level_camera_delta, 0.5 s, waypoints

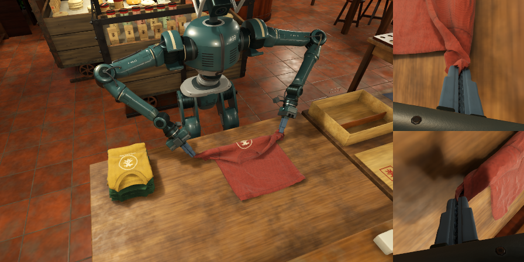R -37 852 758, 62 72 -30, 78 -57 25, 2. L 407 853 906, -33 72 -61, -7 62 78, 3. Base. Camera 1691, -1 68 73, 100 2 0

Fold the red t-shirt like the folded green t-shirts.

R498508504503497504498 L500508504505502499499 B500500500
